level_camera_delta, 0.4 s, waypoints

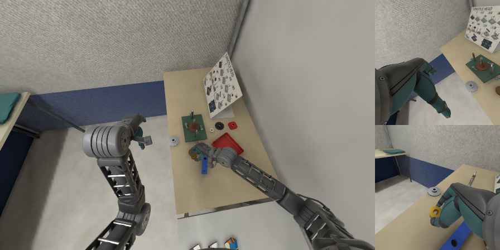R 39 746 176, -43 88 -22, -46 -1 89, 17, tips 15 23 124, 15 66 125, 7 45 63, -10 43 56. L -182 468 203, 0 100 0, 15 0 -99, 96, tips 15 12 123, 21 -106 124, 4 -106 125, -13 -107 122. Base. Head -9 63. Camera 847, 0 89 46, 100 0 0

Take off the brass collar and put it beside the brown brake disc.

R498573462500500500485t502519495i503482494m500499501r500500500 L500500500500500500500 B500500500 E500500
